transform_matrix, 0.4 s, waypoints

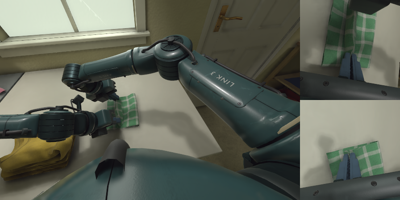R 500 51 825, 26 -41 -87, -6 -91 41, 3. L 369 53 829, 41 -49 -77, -12 -87 49, 3. Base. Head -14 48. Camera 105 -19 1225, 64 -16 -75, -24 -97 0
right matrix: 0.963 -0.062 0.263 0.500 0.055 -0.908 -0.415 0.051 0.265 0.414 -0.871 0.825; gripper: 0.003
left matrix: 0.905 -0.121 0.408 0.369 0.105 -0.866 -0.489 0.053 0.412 0.485 -0.771 0.829; gripper: 0.003
base: 0.000 0.000 0.000
head: -0.241 0.846

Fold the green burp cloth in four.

right matrix: 0.962 -0.062 0.265 0.500 0.056 -0.909 -0.414 0.050 0.267 0.413 -0.871 0.824; gripper: 0.021
left matrix: 0.907 -0.120 0.403 0.369 0.103 -0.866 -0.489 0.053 0.408 0.485 -0.774 0.829; gripper: 0.021
head: -0.234 0.845
